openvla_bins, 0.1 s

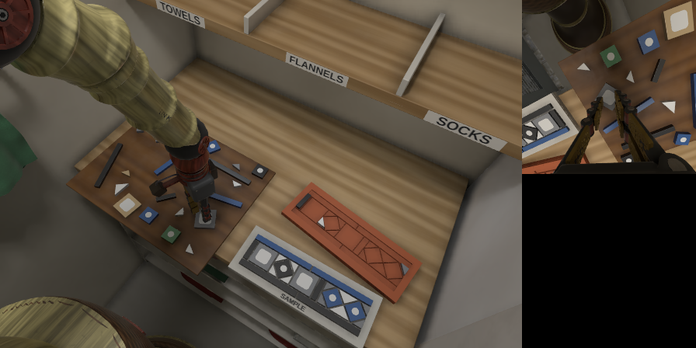R -144 90 878, -3 56 82, -55 -70 46, 24. Base. Camera 845, 3 -56 -83

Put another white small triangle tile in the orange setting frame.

115 126 131 129 120 115 47 128 128 128
